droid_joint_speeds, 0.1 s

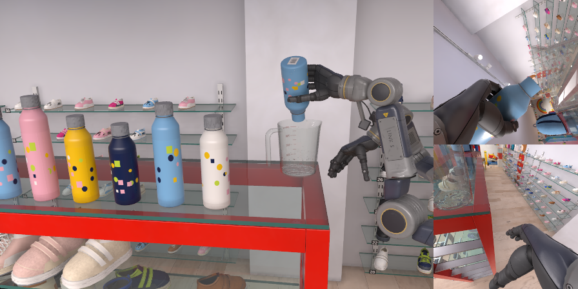R joints 75 94 -38 114 91 -103 82, 406 -268 1429, 18 46 -87, 84 -53 -11, 96, tips 15 -12 123, 21 106 124, 4 106 125, -13 107 122, -28 104 102. L joints -37 100 -3 63 -9 -70 -66, 588 -118 1719, 98 12 -15, -15 95 -28, 48, tips 18 -12 124, 20 -76 125, 4 -75 125, -13 -76 122, -28 -78 109. Torso joints 792. Camera 581 937 1888, 19 -94 -28, -98 -19 -4

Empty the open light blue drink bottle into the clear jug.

[0.00, 0.00, 0.00, 0.00, 0.00, 0.00, 0.00, 0.00, 0.000, 0.000, 0.000, 0.000, 0.000, 0.000, 0.000, 0.000, 0.000, 0.000, 0.000, 0.000, 0.000, 0.000, 0.000, -0.01, -0.01, -0.28, -0.02, 0.05, 0.01, -0.41, 0.65, 0.000, 0.000, 0.000, 0.000, 0.000, 0.000, 0.000, 0.000, 0.000, 0.000, 0.000, 0.000, 0.000, 0.000, 0.000, 0.000]
